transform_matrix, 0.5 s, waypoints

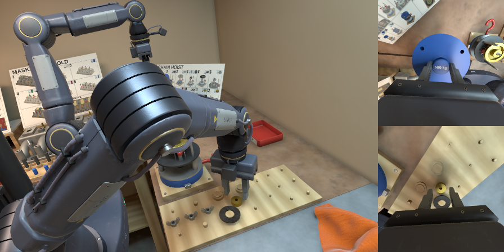R 495 -106 53, -1 0 -100, 71 -70 -1, 42. L 372 346 313, 0 0 -100, 0 -100 0, 43. Base. Camera 300 -563 525, 18 87 -45, 95 -28 -16
right matrix: 0.703 0.711 -0.007 0.495 0.711 -0.703 0.001 -0.106 -0.004 -0.005 -1.000 0.053; gripper: 0.042
left matrix: 1.000 0.000 -0.001 0.372 0.000 -1.000 0.002 0.346 -0.001 -0.002 -1.000 0.313; gripper: 0.043
base: 0.000 0.000 0.000

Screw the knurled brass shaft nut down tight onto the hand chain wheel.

right matrix: 0.705 0.709 -0.004 0.495 0.709 -0.705 0.000 -0.106 -0.002 -0.003 -1.000 0.031
left matrix: 1.000 0.000 -0.001 0.372 0.000 -1.000 0.001 0.346 -0.001 -0.001 -1.000 0.314; gripper: 0.034
